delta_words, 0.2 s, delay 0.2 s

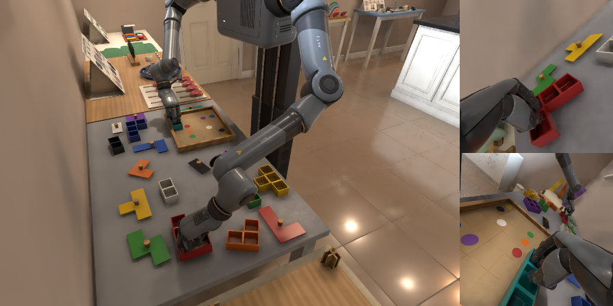R -251 617 1072, 1 100 -5, 43 -5 -90, 15, tips 16 31 123, 25 63 124, 6 63 124, -13 40 66. L -98 633 429, -8 100 -2, 95 8 32, 0, tips 17 -39 123, 24 -56 124, 6 -56 124, -13 -40 61. Base. Camera 674, 0 61 80, 100 0 0

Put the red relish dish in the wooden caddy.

R left 19 up 46 near 13 open 1t500499500i501500500m500500500r500500500 L left 3 up 53 away 26 tipaway 0t505470484i499516493m500513493r500499497 B500500500
